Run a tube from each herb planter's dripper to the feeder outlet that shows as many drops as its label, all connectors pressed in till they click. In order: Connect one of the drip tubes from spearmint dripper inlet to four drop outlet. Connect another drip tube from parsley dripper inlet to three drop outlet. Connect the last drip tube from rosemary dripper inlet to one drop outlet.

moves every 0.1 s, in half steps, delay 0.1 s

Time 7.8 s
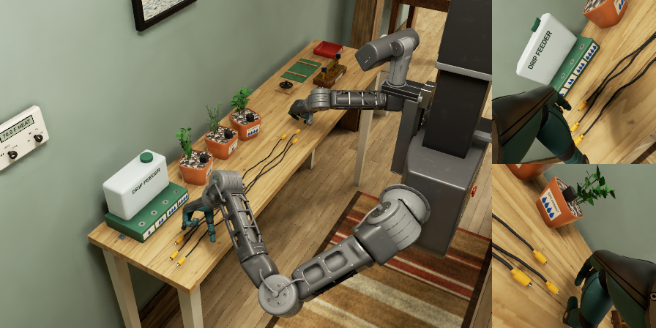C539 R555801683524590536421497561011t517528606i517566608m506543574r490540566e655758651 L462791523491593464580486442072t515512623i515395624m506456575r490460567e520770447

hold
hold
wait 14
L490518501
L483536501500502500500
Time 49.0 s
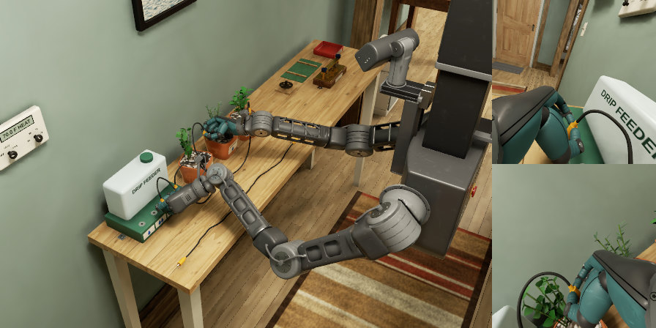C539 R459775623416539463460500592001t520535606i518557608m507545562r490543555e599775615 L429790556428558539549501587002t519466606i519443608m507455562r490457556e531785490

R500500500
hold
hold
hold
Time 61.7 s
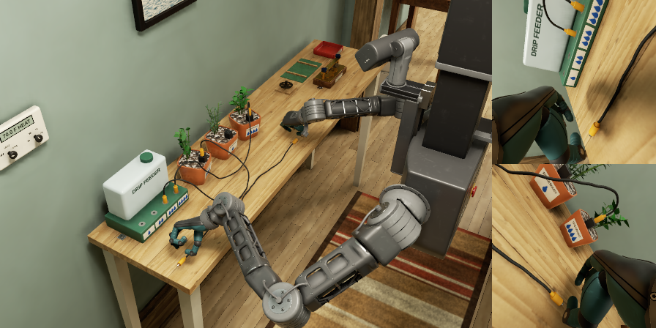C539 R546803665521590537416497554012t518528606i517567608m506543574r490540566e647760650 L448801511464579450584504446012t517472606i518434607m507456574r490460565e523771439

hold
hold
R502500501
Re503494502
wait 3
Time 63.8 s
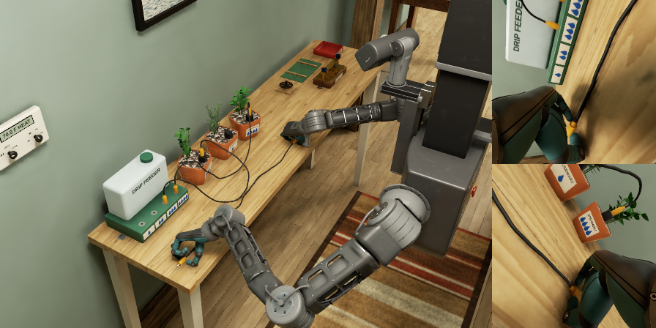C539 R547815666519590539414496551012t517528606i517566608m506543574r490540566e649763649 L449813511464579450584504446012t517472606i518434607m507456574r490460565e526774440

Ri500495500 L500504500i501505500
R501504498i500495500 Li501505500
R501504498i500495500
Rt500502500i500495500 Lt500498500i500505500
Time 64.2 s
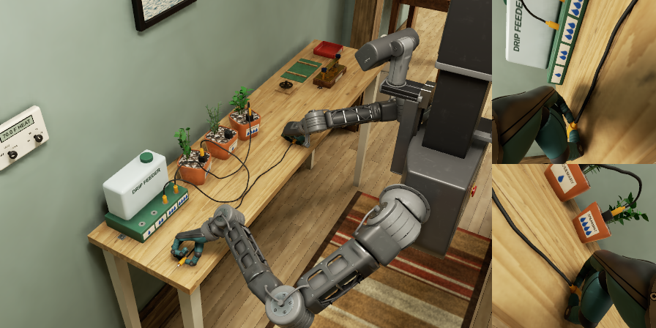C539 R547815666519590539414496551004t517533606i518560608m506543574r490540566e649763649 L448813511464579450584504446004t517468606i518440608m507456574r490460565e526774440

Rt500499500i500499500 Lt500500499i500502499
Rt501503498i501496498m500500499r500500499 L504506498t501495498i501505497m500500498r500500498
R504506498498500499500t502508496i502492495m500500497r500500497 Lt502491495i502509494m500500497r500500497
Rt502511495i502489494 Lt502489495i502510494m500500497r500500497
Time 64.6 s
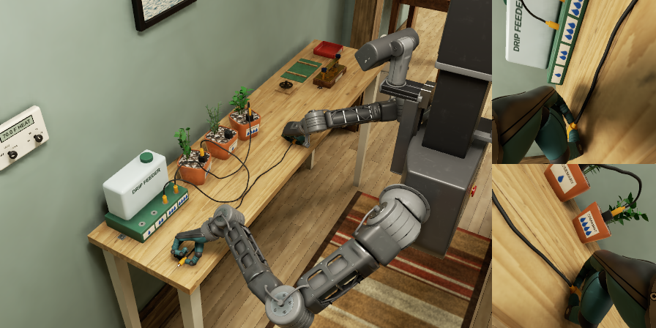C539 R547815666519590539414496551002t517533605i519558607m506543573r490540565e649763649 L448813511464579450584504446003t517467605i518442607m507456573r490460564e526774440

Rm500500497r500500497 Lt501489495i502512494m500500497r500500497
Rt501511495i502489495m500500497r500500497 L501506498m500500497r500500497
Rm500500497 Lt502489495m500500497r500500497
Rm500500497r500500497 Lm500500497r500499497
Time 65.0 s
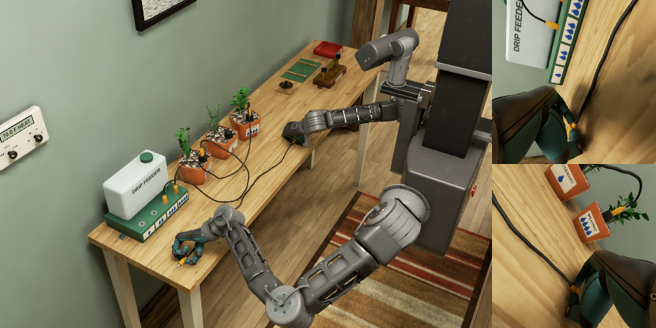C539 R547815666519590538414496551001t518534605i519558607m506543569r490540561e649763649 L448813511464579450584504446002t517466606i518441607m507456569r490460560e526774440

Ri502488494m500500497
R502504497t501513493i502486492m500500497r500501497 L501504498t502486493i503514492m500500497r500499498
R500492493t503521487i504479486m500501498 L504492501t504478487i505521486r500499499
R498478489500500500500t503524485i503477483m500501498 L507476504500498500500t504475484i506523483m500499498r500499499
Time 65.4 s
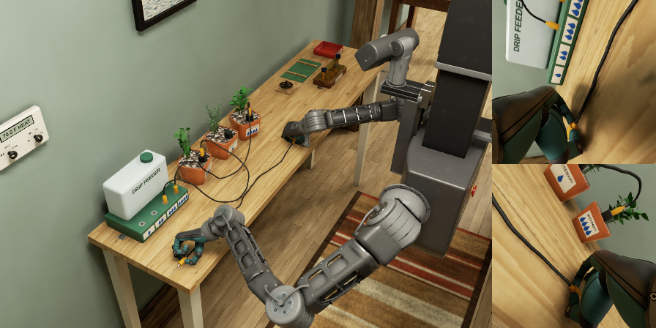C539 R547815666519590538414496551001t518535605i520558607m506543565r490541558e649763649 L448813511464579450584504446002t517466606i518442608m507456565r490459557e526774440

R492458487498502503500i504478484r500501499 L504464508508494503500m500499498r500499499
R489446488494504508500t503519490i504481488m500501498r500501498e496482507 L501460510517490504500t502479487i505520487m500499498r500499498
R488440489491508518500t503514493i503484491m500501497r500501498 L500466507526484505500t501483490i504516490m500499497
R491442489487512523500t503511495i503488493r500501498 L499470504529480507500t500487492i503513493r500499498
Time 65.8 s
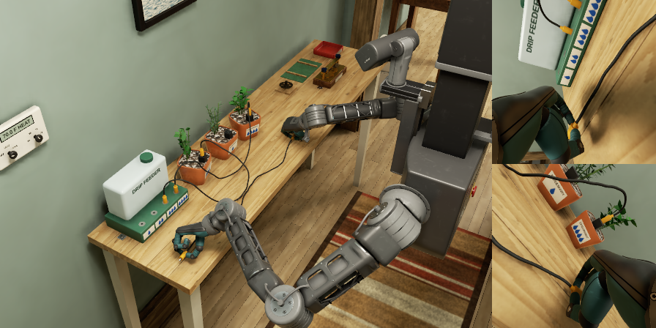C539 R545806663516592536415494553001t517536605i518558608m506545563r490542556e648762649 L449807513465582454586509450002t519466607i518442608m507455563r490457556e525774440

R489446488485514526500m500500499r500501499 L499474502529478507500m500500499r500499500
R484446487484514528500i500487492m500500501r500501500 L496474502531478508500m500500501
R481446490484514528500 L491474503531478508500
R481446490484514528500 L491478503532478507500
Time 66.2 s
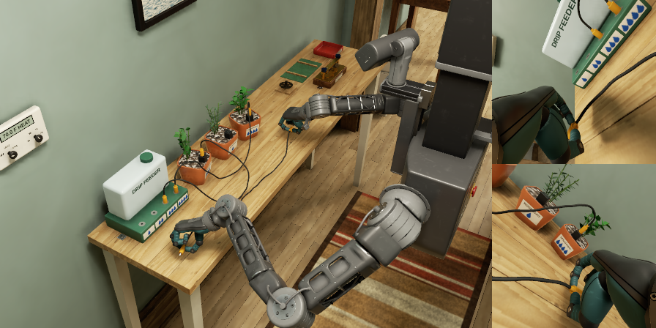C539 R542795660501597525423485562001t516536605i521558608m506545562r490543555e650760650 L449801514467589467592523467003t519466607i518442608m507455562r490456555e526775439

R478444490484514528500 L489480505532478507500
R475446491484514528500 L488480504531478508500
R471448490485514526500e486496500 L485482504531478508500e503508507
R468450491485514526500 L484484506531478508500e502508508
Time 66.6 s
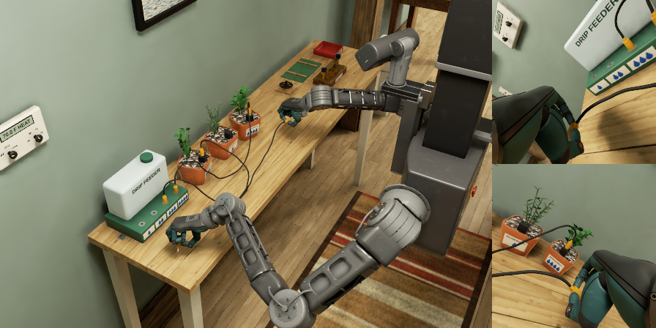C539 R537784658485598514433479571001t517535606i518557608m506545562r490544555e650759650 L446797515466592482594532488003t519466607i518442608m507454562r490456555e527777440

R465452491484514528500 L479482506531478508500
R464454493484514528500 L478486507531478508500
R461456493484514528500 L478488507532478507500
R458460494484514528500 L477488509532478507500
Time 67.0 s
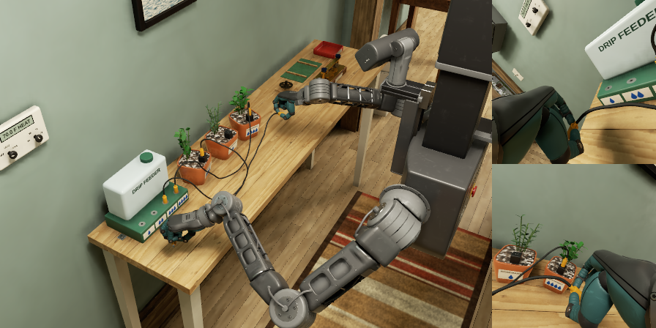C539 R529774656468594506445476580001t517535606i518557608m506545562r490544555e646760650 L442794517463593497592537510003t518466607i518442608m507454562r490456555e528779443

R457466496484514528500 L473488508531478508500
R455470496485514526500 L472490510531478508500
R453474498485514526500 L472492510532478509500
R451476498484514528500 L471492512532478509500
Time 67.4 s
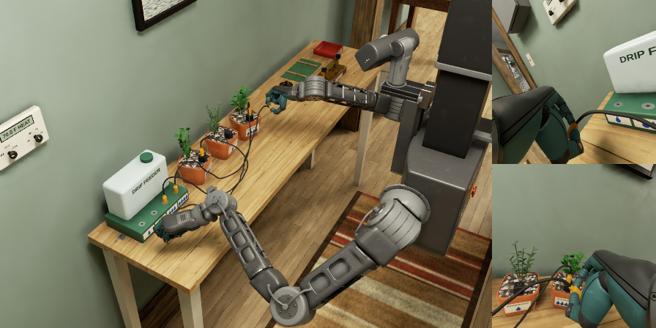C539 R519767654451587500458476588001t517535606i518557608m506545562r490544555e639763648 L437792520458590511587536533003t518466607i518442608m507454562r490456555e528783448

R450484500484514528500 L469496511531478508500
R450490500484514528500e466514482 L468496512531478508500
R450494503484516528500 L467496514531478508500
R449498505484516528500 L467498514531478508500
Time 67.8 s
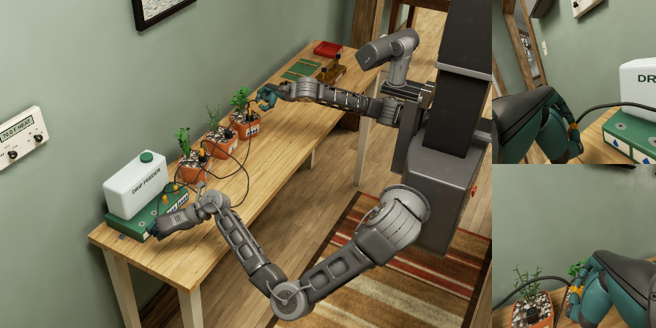C539 R508764654435576496471480594001t517535606i518557608m506545562r490544555e632766644 L430791523450583524578532553003t518466607i518442608m507454562r490456555e529785455

R449506505485514526500 L467500514531478508500
R451510506487514527500 L467500514531478508500
R452518507486514529500 L467500514532478507500
R454522508484514528500 L468502515532478507500
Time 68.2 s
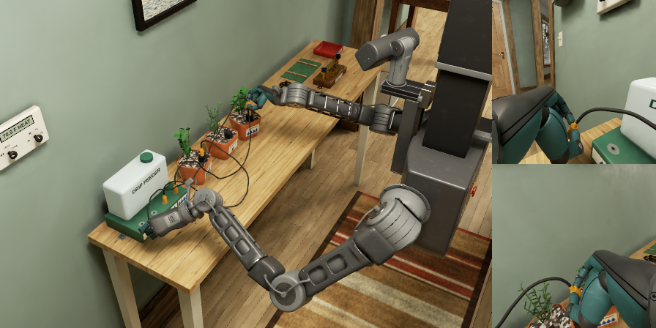C539 R497764655421562496484486598001t517535606i518557608m506545562r490544555e625770639 L423790526442575532567522571003t518466607i518442608m507454562r490456555e529787464

R456528509484516528500 L468500512532478509500t500487492e495496537
R460534510485516526500 L470504513531478508500
R468538508486512524500t503513494i503486491r500500501 L473502511526480508500
R476534508488510521500t502513494i503487492e487520477 L479504510523484505500
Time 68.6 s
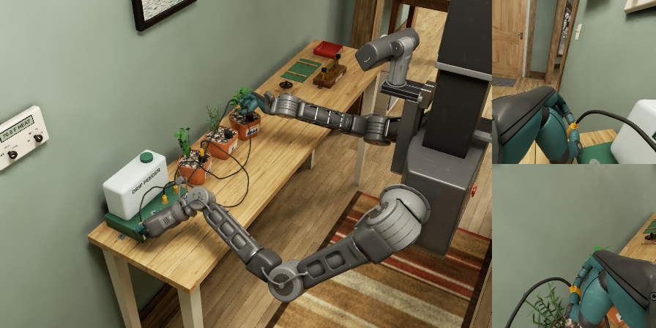C539 R488770657411546499496495600001t517535606i518557608m506545562r490544555e619776632 L416790529433563538555508583003t517466606i518442609m507454562r490456555e528786472

R482530509493508514500 L482504509517488504500
R486526507 L484504506511492502500
R491516503499502502500 L491500503
L496500499502500501500
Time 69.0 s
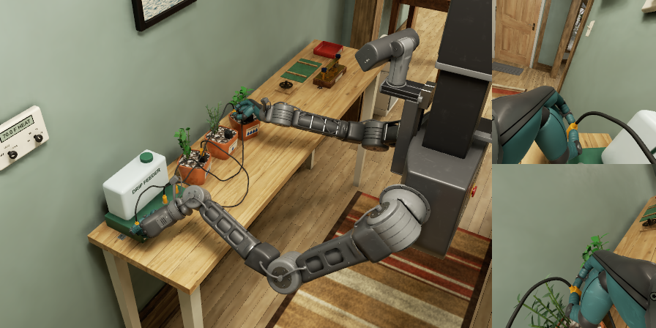C539 R485775659408538501501499600001t517535606i518558608m506545562r490544556e617780628 L412791531428558539548500588003t516466606i518442609m507454562r490456555e528785478

L500500500
hold
hold
R495500489499500502500 L501500510502500501500
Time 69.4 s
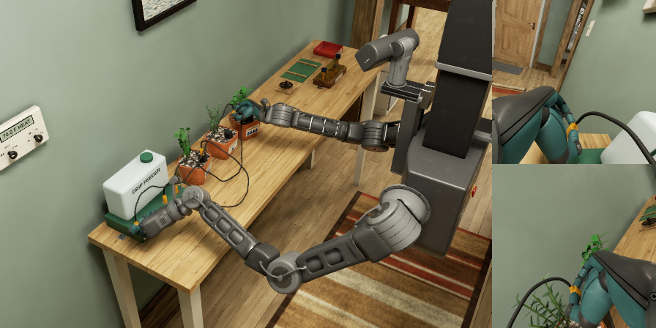C539 R484776659408538501501500600001t517535606i518558608m506545562r490544556e616780628 L412791531428557540548500588003t516466606i518442609m507454562r490456555e528785478

R488504475499500504500 L502502526503500502500
R479508460499500509500 L503504543504498505500
R476512453498500511500 L503506550506498509500
R480514458498500513500 L503508545508498510500
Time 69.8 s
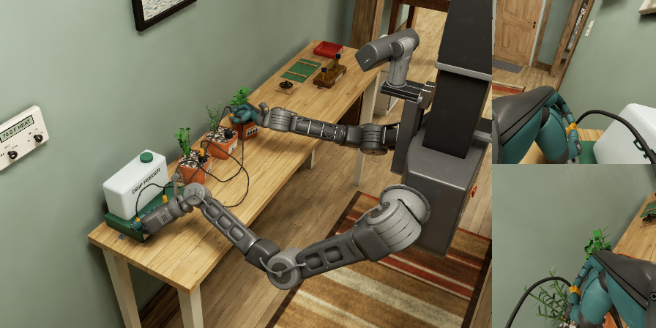C539 R482776653406534501501501600001t517535606i518558608m506545562r490544556e615781625 L413791537427555540548499588003t516466606i518442609m507454562r490456555e528784481

R487518470498502513500 L505510532508500510500
R492520483499502509500e499510487 L503512517506500506500
R494516491499500504500 L502512508502500504500
R498510499 L499508504
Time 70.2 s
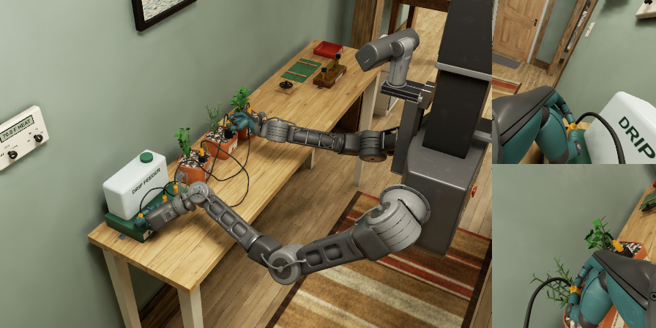C539 R479780647404527501502502600001t517535606i518558608m506545562r490544556e613785620 L413793542423549542547498588003t516466606i518442609m507454562r490456555e529784485

R500504500
hold
hold
hold
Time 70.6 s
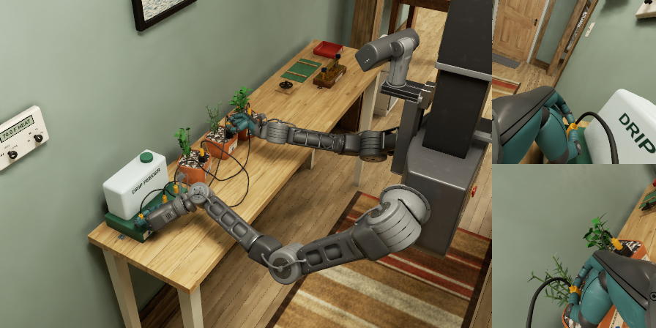C539 R479781647404527501501502600001t517535606i518558608m506545562r490544556e613785620 L413794543423548542547498588003t516466606i518442609m507454562r490456555e529785485

hold
Lt503488494i503514491
hold
hold
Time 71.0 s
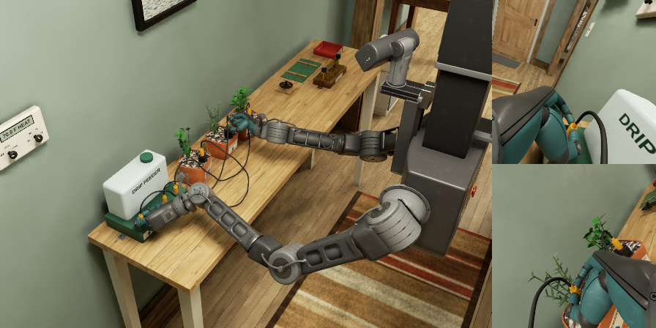C539 R479780647404527501501502600001t517535606i518558608m506545562r490544556e613785620 L413794543423548542547498588003t516466606i518442609m507454562r490456555e529785485

R500504500 L498502499499500497500
R500506500 L499504497498500496500
R500510500 L499508497
R498510499 L501512498
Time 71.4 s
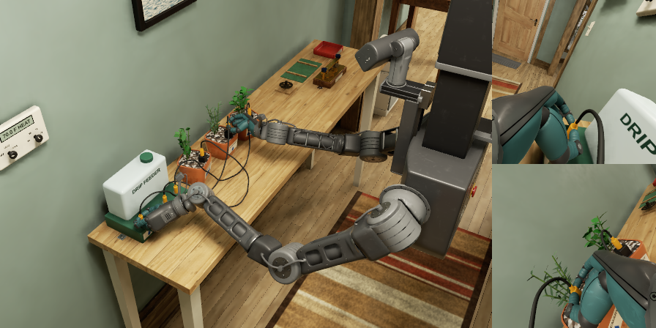C539 R479781647404527501501501600001t517535606i518558608m506545562r490544556e613785619 L413794542424550542547498588003t517466606i518442609m507454562r490456555e529784486

R497512501 L502514501
R497514501 L502510501
Rt502515492i503485490 L502508501
R500514500499500497500t502518491i504482489 Lt501485492i503516490r500501500
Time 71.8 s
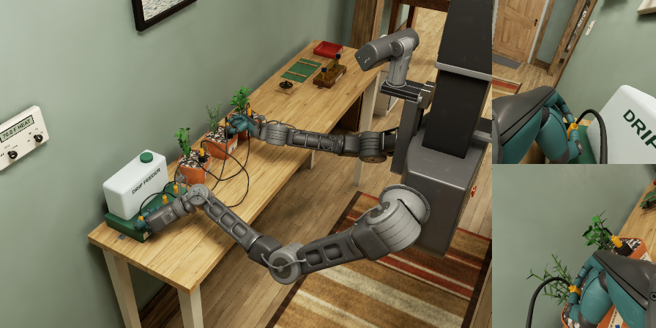C539 R478782647404527501501501600001t518535605i519557608m506545562r490544556e613785619 L413796542424550542547498588003t518466607i518442608m507454562r490456555e529785486

R503512499t502520489i504480487 L502506501t502482490i504518488
Rt502522487i504479485 Lt502479488i504520485
Rt503524485i506477483 Lt502477486i504522483
Rt503525483i505476481 Lt503475484i505524481
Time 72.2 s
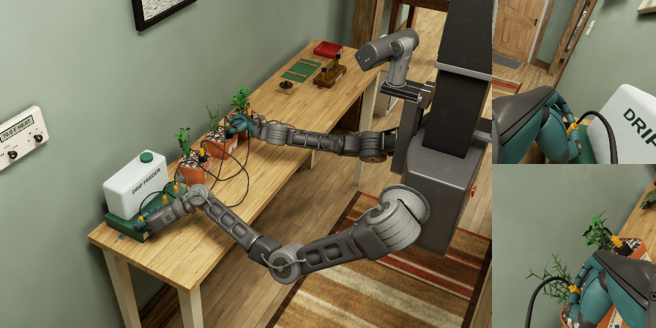C539 R478782647404527501501501600001t518535605i519557608m506545562r490544556e613785619 L413796543424550542547498588003t517466606i519442608m507454562r490457555e529785486

Lt503474482i505524479
Ri506476482
R503518499507500500500 L504512498491500499500
R504530498517500499500 L507522497481500497500
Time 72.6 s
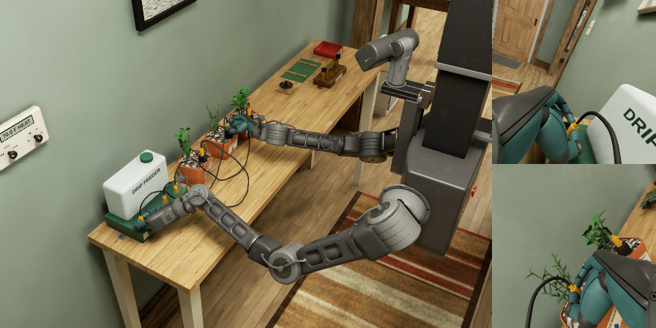C539 R478783647404527501501501600001t518536605i519557608m506545562r490544556e613785619 L413796543424550542547499588003t517466606i519442608m507454562r490457555e529785486

R505538496523502498500 L508530496475498498500
R508540496523502498500 L511534495475498498500
R509540494514500497500 L512528493
R509536497507500497500 L512528493492500497500
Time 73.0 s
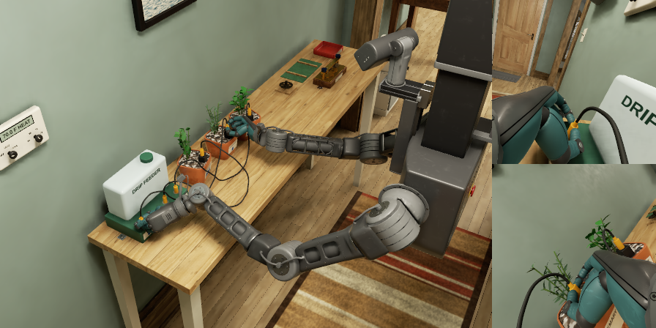C539 R478785647404527505501486599000t522537604i518558608m506545562r490544556e614787618 L413798543424555533547512587002t519466606i519442608m507454562r490457555e529784487

R508530496
hold
hold
R507518497492500497500 L508516496502498494500
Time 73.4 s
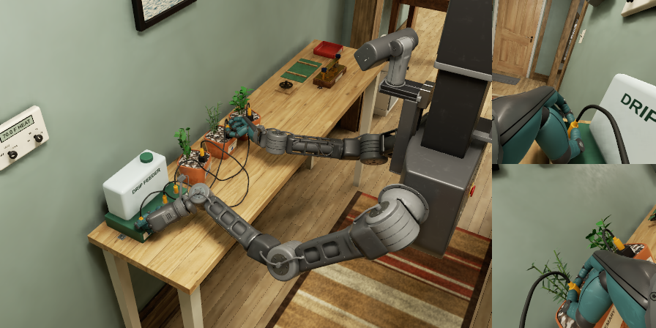C539 R478785647404526505501484599000t522537604i518558608m506545562r490544556e614787618 L413798542424556533547513587002t520466606i519442608m507454562r490457555e529784487

R504508498487500498500 L504506498507498493500
R501500498487500498500 L500500500509500494500e492488502
R500496500488500499500 L499494502508500496500
R498496499 L499494502
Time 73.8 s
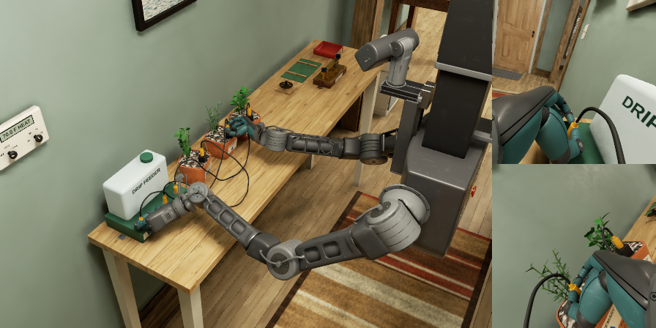C539 R478785647404528503501491600000t520537605i518558608m506545562r490544556e613787618 L413798542426557535547507588002t519466607i519442608m507454562r490457555e528783487

Rt501523485 Lt500478485i504522483r500499500
Rt501519489i505479486m500500499r500500499 Lt500479486i504521484
R498498499t501515492i504483490r500501498 Lt501477484i505523482
Rt501515492r500500499 Lt502474482i505525479
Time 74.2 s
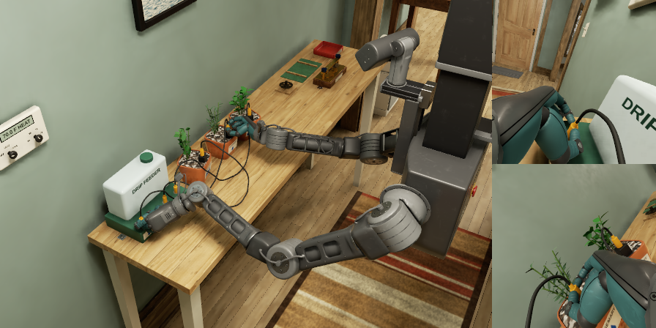C539 R478784647404528503501493600000t519536605i518558608m506545562r490544555e613786618 L413798543426557536547506588002t518466607i519442609m507454562r490456555e528782488

Rt500515492i503484490m500500501 Lt501482489i503518487
R496500499t499506498i501494495m500499504r500498503 L498498499t501496498i501505497
R496502499t497491502i499510499m500500507r500499506 L498500499t501502500i500499500
R496504499t497483503i497519500m500500508r500499508 L498502499t501504501i499496500
